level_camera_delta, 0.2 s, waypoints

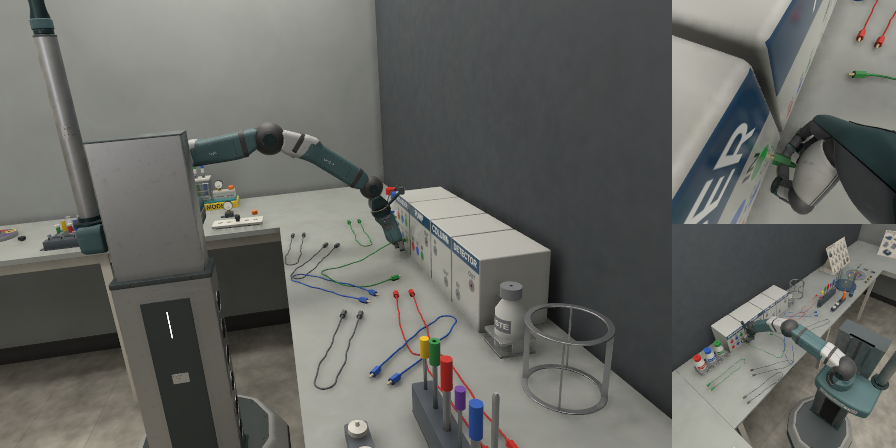R 181 554 1502, 35 69 63, 8 65 -76, 1, tips 16 35 105, 19 58 107, 6 46 62. Base. Camera 588, -2 30 95, 100 8 0

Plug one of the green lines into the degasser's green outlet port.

R501500500500500500503t500497500i499502500m500500499 B500500500
